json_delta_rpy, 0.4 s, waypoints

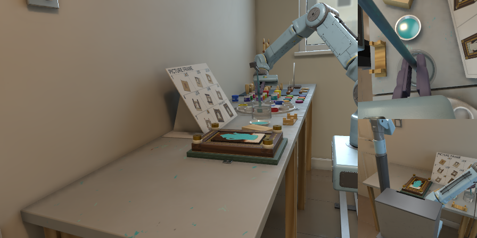R 483 -243 124, 0 77 -64, 100 -1 0, 9. Base. Camera 204 1108 304, 44 -87 -20, -90 -44 -7

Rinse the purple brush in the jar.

{"arm": {"position": {"x": -3.5, "y": 25.1, "z": 0.0}, "rotation": {"roll": 0.0, "pitch": -0.1, "yaw": -0.1}, "grip": 0.00}, "base": {"forward": 0.0, "left": -0.1, "turn_left": 0.0}}
